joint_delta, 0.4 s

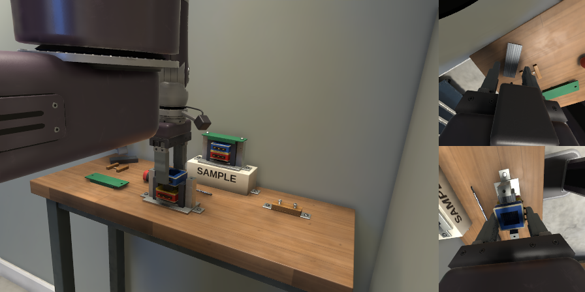R joints -24 46 24 98 -6 12 -60, 393 -43 76, 0 -2 -100, -100 0 0, 58. L joints 9 60 23 67 12 24 -57, 546 249 50, 11 -7 -99, -61 -79 -2, 50. Torso joints 845. Base. Camera -141 -394 323, 88 39 -27, 42 -90 7

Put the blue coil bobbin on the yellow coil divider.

R495527511473450493555494 B500500500
